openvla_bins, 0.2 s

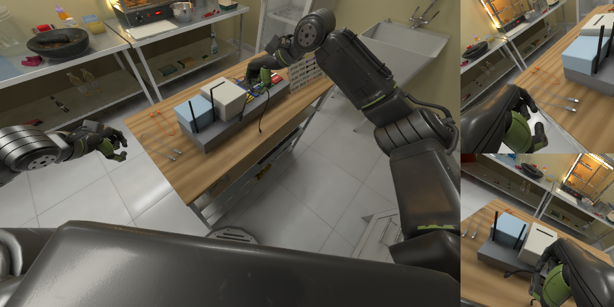R 75 -205 516, -15 63 76, -60 -67 43, 0, tips 18 35 106, 20 49 107, 6 45 64, -10 43 57, -22 42 52. L -333 -7 492, 24 47 85, 31 79 -52, 9, tips 18 -30 106, 18 -64 108, 6 -43 74, -10 -40 66, -22 -40 59. Base. Head 7 57. Camera 604, 0 -55 -84

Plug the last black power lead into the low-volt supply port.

115 131 103 128 120 113 2 128 128 128 128 128 128 128 128 128 128 128 128 128 128 128 128 128 128 128 128 128 23 128 128 128 128 128 128 128 128 128 128 128 128 128 128 128 128 128 128 128 128
